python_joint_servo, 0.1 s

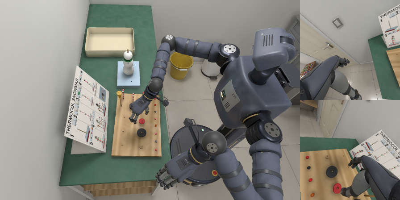R joints 80 33 -89 105 56 -59 47, 545 -25 136, -1 2 -100, 84 54 0, 72, tips 15 3 124, 24 90 125, 7 90 125, -10 40 66, -21 39 60. L joints 96 69 -65 124 72 -105 70, 462 316 349, 0 0 -100, -92 -38 0, 96, tips 15 12 123, 21 -106 124, 4 -106 125, -13 -107 122, -28 -104 102. Torso joints 691. Base. Camera 619 469 1090, -12 -53 -84, -99 11 7
right.servo_j([1.404, 0.576, -1.552, 1.832, 0.981, -1.037, 0.819])
right.gripper.move(0.072)
right.move_thumb(0.015, 0.003, 0.124)
right.move_index(0.024, 0.090, 0.125)
right.move_middle(0.007, 0.090, 0.125)
right.move_ring(-0.010, 0.040, 0.066)
right.move_little(-0.021, 0.039, 0.060)
left.servo_j([1.672, 1.199, -1.129, 2.171, 1.264, -1.825, 1.223])
left.gripper.move(0.096)
left.move_thumb(0.015, 0.012, 0.123)
left.move_index(0.021, -0.106, 0.124)
left.move_middle(0.004, -0.106, 0.125)
left.move_ring(-0.013, -0.107, 0.122)
left.move_little(-0.028, -0.104, 0.102)
torso.move(0.691)
base.move(0.000, 0.000, 0.000)

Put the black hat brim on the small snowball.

right.servo_j([1.339, 0.467, -1.585, 1.772, 0.863, -1.034, 0.877])
left.servo_j([1.673, 1.198, -1.128, 2.172, 1.265, -1.826, 1.224])
